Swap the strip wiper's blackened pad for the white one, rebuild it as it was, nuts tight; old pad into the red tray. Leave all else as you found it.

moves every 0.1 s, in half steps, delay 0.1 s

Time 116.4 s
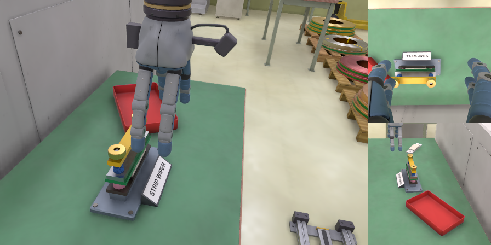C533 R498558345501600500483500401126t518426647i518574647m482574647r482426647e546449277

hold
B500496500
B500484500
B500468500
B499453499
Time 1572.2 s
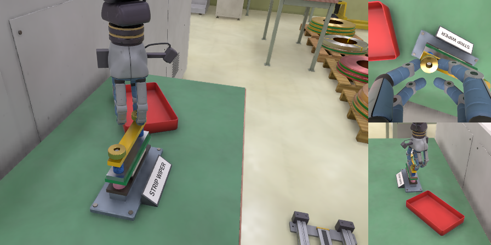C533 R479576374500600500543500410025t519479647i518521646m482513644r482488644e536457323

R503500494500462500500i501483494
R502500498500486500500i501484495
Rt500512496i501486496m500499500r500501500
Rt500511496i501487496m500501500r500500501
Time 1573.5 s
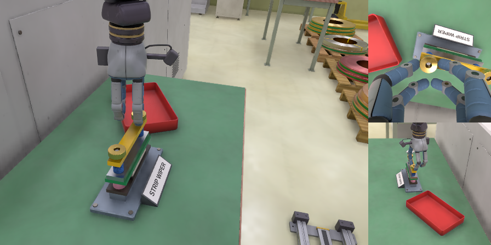C533 R479576376500600500490500401033t519475646i518524646m482511642r482489642e535458324

R506500517498616498500t500495500i500504500m500515504r500485504
R510500515500616498500t500499501m500510503r500489503
R514502513500616500500t500502501m500506502
R515500510500616500500r500497501
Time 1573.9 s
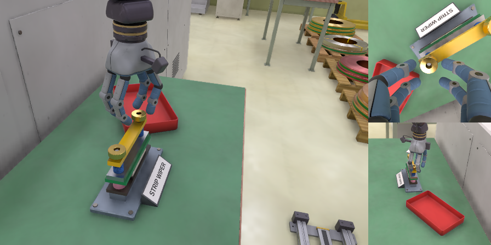C533 R480576379500600500427500431041t519471647i518528647m482525646r482475646e535458325

R515500506498616500500r500498500
R516500502498616500500m500501500
R518500500500616500500r500499500
R518500498500616498500
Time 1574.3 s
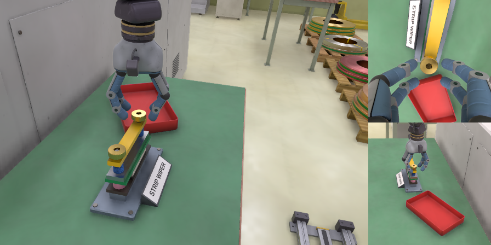C533 R484576380500600500401500516040t519472647i518528647m482528647r482472646e538457325

R515500494498616500500
R515500490498616500500
R513500486500616500500
R508500485500616500500
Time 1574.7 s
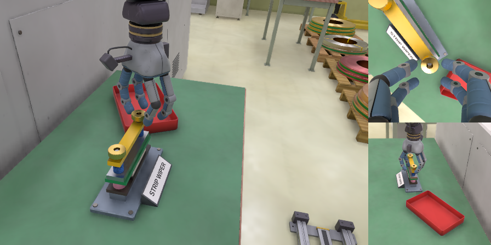C533 R487576378500600500444500583040t519472647i518528647m482528647r482472646e540456324

R504502481498616500500
R502500482498616500500
R498500482498616498500
R496500484500616498500
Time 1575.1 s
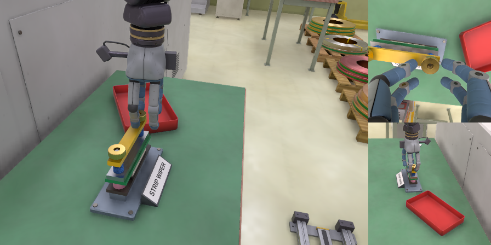C533 R488576375500600500521500598040t519472647i518528647m482528647r482472646e540455322

R492502485500616500500
R490500485500616500500
R487500489498616500500
R483500492498616500500
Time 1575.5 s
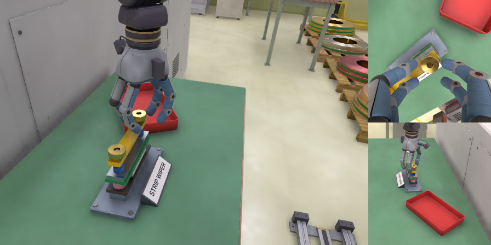C533 R486576372500600500586500552040t519472647i518528647m482528647r482472646e539455321

R483500496498616500500
R482500498500616500500
R482500502500616500500
R484500504500608500500
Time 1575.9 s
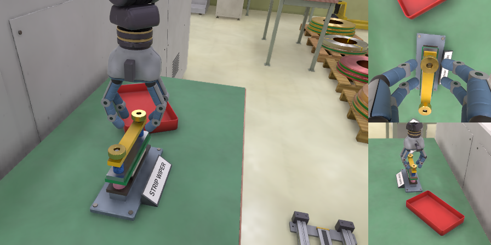C533 R482576371500600500599500483040t519472647i518528647m482528647r482472646e538455321

R491500505498572500500
hold
R500500500
hold
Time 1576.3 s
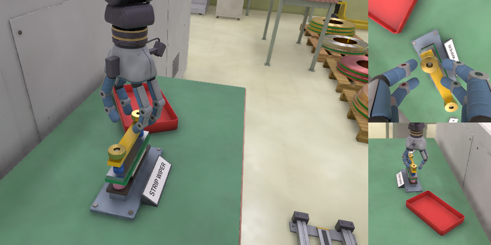C533 R481576372500600500583500445040t519472647i518528647m482528647r482472646e537456322

Rt500503500i500498500m500498500r500501500
Rt500506500i500495500m500495500r500505500
Rr500508500
Rt500506500i500495500m500495500r500505500
Rt500505500i500495500m500495500r500505500
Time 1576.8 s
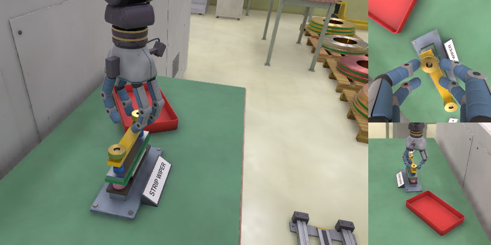C533 R481576372500600500583500445029t519478647i518523646m482523647r482478646e537456322

Rt500501500i500495500m500495500r500504500
Rt500503498i500497499m500497499r500503499
Rt500508497i500491497m500492497r500508497
Rt500513496i500486495m500487495r500513495
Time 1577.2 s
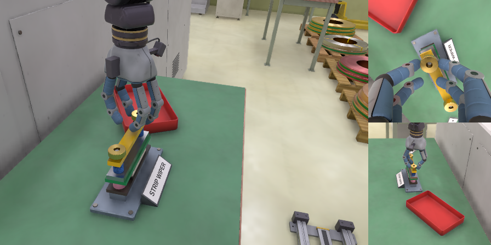C533 R481576372500600500584500445026t519479647i518521646m482518646r482482645e537456322

Rt500513495i500484494m500487495r500513495
Rt500513495i500483494m500490496
R502500500500492500500m500495498
R504500498500478500500t500513496m500498500r500502500
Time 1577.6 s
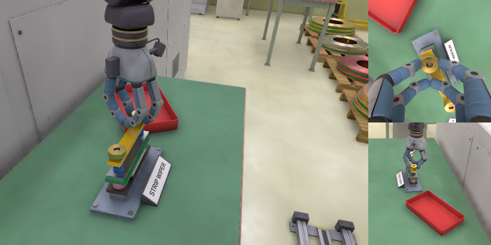C533 R481576372500600500585500447024t519481646i518521646m482507641r482493641e537456322

R508500497502458500500t500512496i500484495
R510500497502440500500
R514498496500414500500t499511497i500487496m500501500r500501500
R516498498500394500500t499510497i500489497m500502501r500498501
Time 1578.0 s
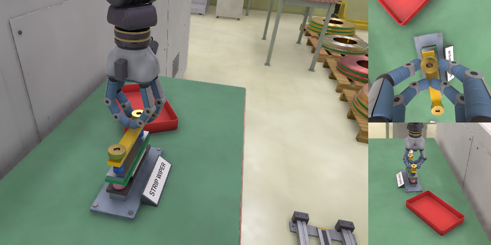C533 R483576371500600500599500484024t520480647i518521646m482507642r482493642e538455321

R518500502502384500500t499509497i500490497m500503501r500497501
R517500504502382500500t499507498i500492498m500504502r500495502
R515500508500380500500t499505498i500495498m500506502r500493502
R513500511500380500500m500506502
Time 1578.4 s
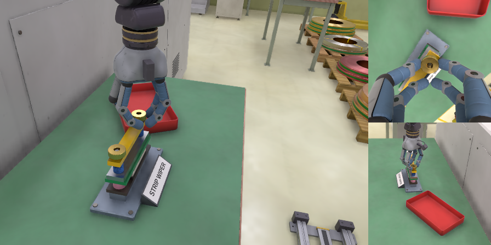C533 R486576372500600500585500553025t519480647i518521647m482510644r482490644e539455321

R510500515502382500500t500504499i500495498r500496501
R508500517502382500500i500492498r500499501
R504500518500382500500t500506498i500490497m500498499r500502499
R500500518500382500500t500507498i500489497m500496499r500504499
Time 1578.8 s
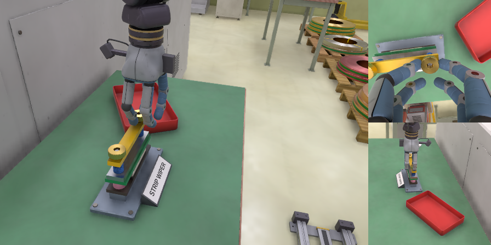C533 R488576375500600500508500600025t519480647i518522646m482515645r482486645e540455322

R498500518500380500500t499506498i500492498m500498499r500502499
R494498517502380502500t499505498i500493498m500501500r500499500
R490500515502382502500r500498501
R489500513502382500500m500501500
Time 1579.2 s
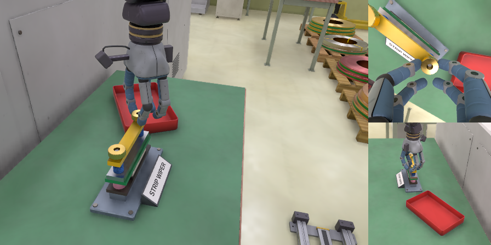C533 R486576379499600500432499574025t519480647i518521646m482514644r482487644e539456324

R485500510500382500500m500501500
R483498508500380500500t500508498i500491498m500498500r500502499
R482500502502382500500t500507498i500493498m500499500r500501499
R482500498502382500500
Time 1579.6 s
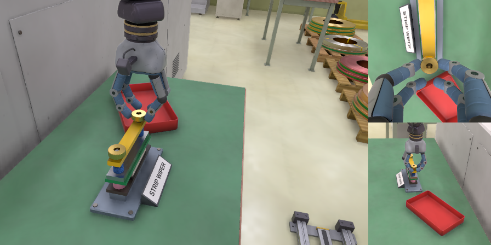C533 R483576380500600500400500500024t519480647i518520646m482513644r482487644e537458326

R482500498502382502500t499508498i500492498m500499500r500502500
R481500494500380500500t499506498i501493498m500501500r500499500
R485498490502380500500t499507498i501492498m500499500r500501500
R486500485502382500500t499508497i501491497m500499499
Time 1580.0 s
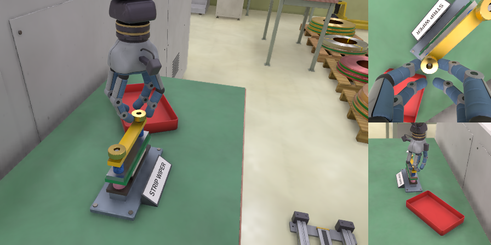C533 R480576379501600500433500426025t519480647i518521646m482513644r482487644e535458325

R490498483500382502500t500506498i501494498m500502500r500498501
R492500483500382502500i501494498m500501500r500499500
R500500480500382500500i501496499m500503501r500498501
R500500482502386500500t499508498i501492498m500499500r500501500
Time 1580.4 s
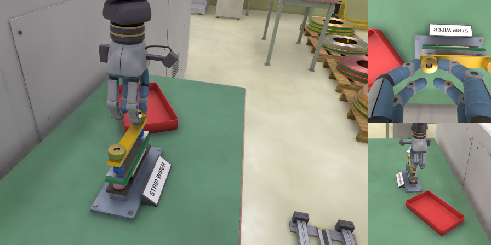C533 R479576376500600500508500400025t519479647i518520646m482514644r482487644e535458324

R502500484500404500500t499510497i501490497m500496499r500504499
R505500489500428500500t499511496i501488496m500494498r500506498
R503500494500460500500t499507498i501493498m500501500r500499500
Ri501493498m500502501r500498501
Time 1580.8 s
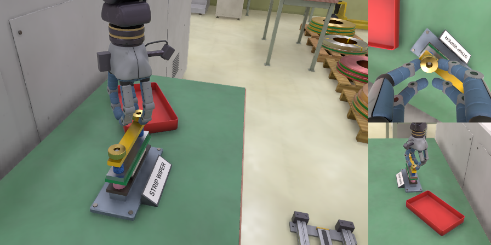C533 R480576373500600500557500418024t519480647i518520646m482510643r482490643e536457322

Rt499507498i501493498r500497501
Rt500508497i501492498m500500501r500499500
Rt500507498i501494498m500499499r500501499
R500500500500506500500t500502500i500498500m500499500r500501500
R500500502500514500500t500499500i500501500m500501500r500500501
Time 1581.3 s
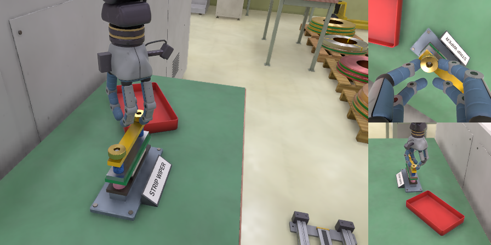C533 R479576373500600500557500418025t519479647i518520646m482512644r482488644e536457322

R498500504500528500500r500499500
R497500506500544500500t500499500i500501500m500502500r500498500
R497500510498574500500i500501500m500502500r500498500
R498500514498600500500t500497500i500503500m500504500r500496501
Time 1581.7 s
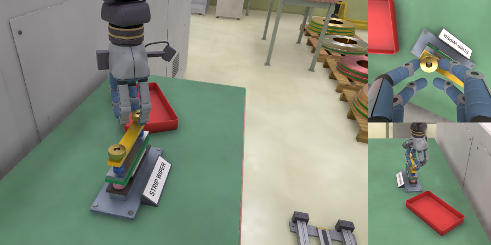C533 R479576374500600500528500404029t519477648i518522647m482514644r482487644e536457323

R500502518498616500500t500494499i500507500m500509501r500490501
R502502518500618500500t500494499i500507500m500511502r500488502
R508500517500618498500t500497499i500504500m500510502r500489501
R510500515500618498500i500501500m500507501r500493501
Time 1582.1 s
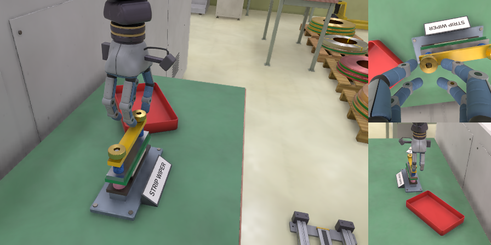C533 R479576378500600500459500409040t519472647i518528647m482522646r482478646e535458325

R514500513498618500500
R515500510498618500500
R517500506500618500500m500501500r500499500
R516500502500618500500
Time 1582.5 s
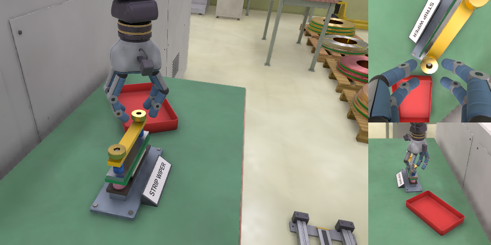C533 R482576380500600500402500479040t519472646i518528647m482527646r482473646e537458326

R518500498500618500500
R518500496498620500500
R515500492498620500500
R515500490498618500500
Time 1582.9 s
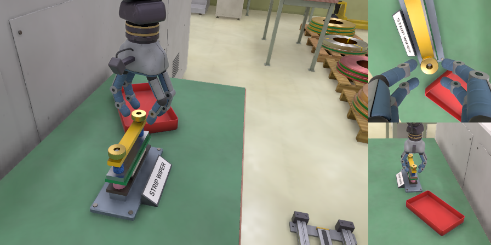C533 R486576379500600500419500558040t519472646i518528647m482527646r482472646e539457325

R511500487500618500500
R508500485500610498500
R505500489500572498500
R502500496498530500500
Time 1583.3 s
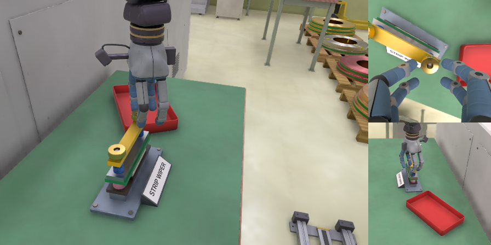C533 R488576377500600500473500596040t519472646i518528647m482527646r482472646e540456323

hold
R500500500500500500500
hold
hold
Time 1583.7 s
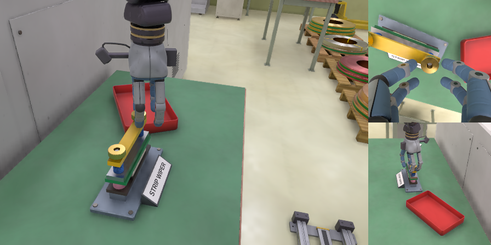C533 R488576377500600500479500598040t519472646i518528647m482527646r482472646e540455323

Rt500501500i500498500m500499500r500501500
Rt500505500i500495500m500496500r500505500
Rt500508500
Rt500505500i500495500m500496500
Rt500505500i500495500m500496500r500504500
Rt500504500i500495500m500496500r500504500
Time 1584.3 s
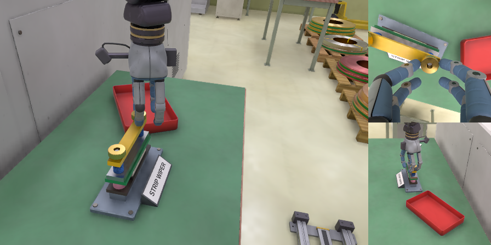C533 R488576377500600500479500598029t519478646i518524647m482524646r482477646e540455323

Ri500499500m500496500r500504500
Rt500502500i500496499m500498500r500502500
Rt500506498i500490497m500493498r500507498
Rt500510496i500483494m500487495r500513495
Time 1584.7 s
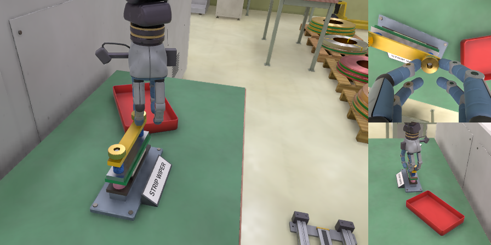C533 R488576377500600500479500598027t519480647i518523647m482520646r482481646e540455323

R500500500500498500500t500511495i500482493m500486494r500514494
R500500502500490500500t500513495i500481493m500489496r500511496
R498500504500478500500
R497500506500458500500m500497500r500503500
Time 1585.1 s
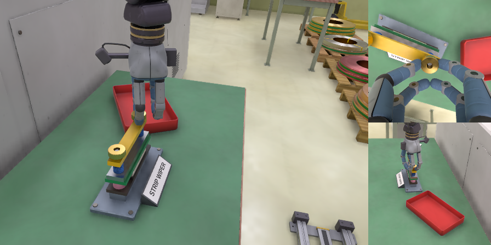C533 R488576377500600500474500597024t519481646i518521646m482507641r482494641e540456323

R495500509500440500500t499512496i500482494m500498500r500502500
R493500511500418500500i500483495m500499500r500501500
R491500513502402500500t499510497i500486495m500501500r500499500
R489500511502394502500t499509497i500488496m500502501r500498501
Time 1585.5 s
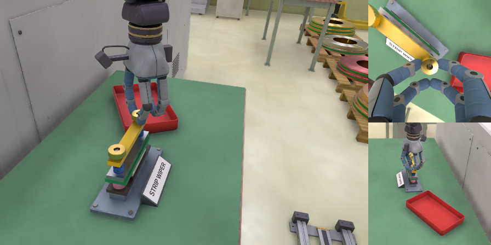C533 R486576379500600500434500575024t519481646i518520646m482507642r482493642e539457325

R485500508500392502500t499508498i500489497m500504501r500496501
R487500508500392500500t499507498i500491498m500504502r500496502
R485500506502392500500i500492498m500504501r500496501
R484500500502392500500t499507498m500503501r500497501
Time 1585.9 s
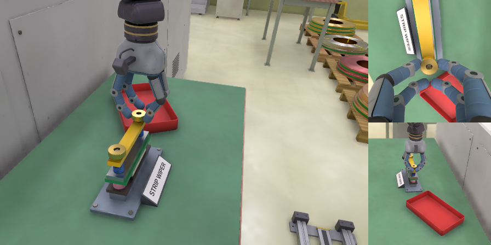C533 R484576380500600500402500519024t519480647i518520647m482510643r482490643e538458326

R484498500502392502500t499506498i501493498m500503501r500497501
R483500494500392500500i501494498
R485500492502392500500t499507498i501492498m500501500r500499500
R486500487502392500500t499509497i501490497m500498499r500502499
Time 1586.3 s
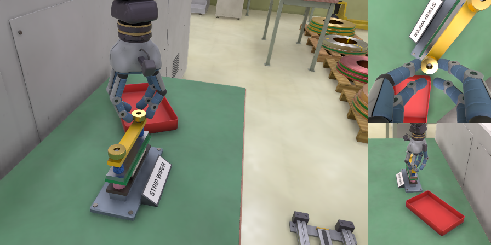C533 R481576379500600500420500439025t519480647i518520647m482514645r482487645e536458326

R490498485500392502500t499510497i501489497m500497499r500503499
R490500485500392502500i501489497m500496499r500504499
R494500485500392500500i501490497
R500500482502392500500t500509497i501490497m500499500r500501500
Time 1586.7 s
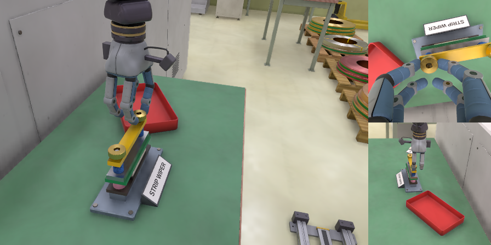C533 R479576377500600500483500401025t519479647i518520647m482511644r482490644e535458324

R500500484500396500500t500508498i501492498m500502501r500498501
R504500485500412500500t500506498i501494498m500504501r500496501
R503500490500432500500t499506498i501495498m500505501r500494501
R501500492500460500500t499505498i501496498m500505501r500495501
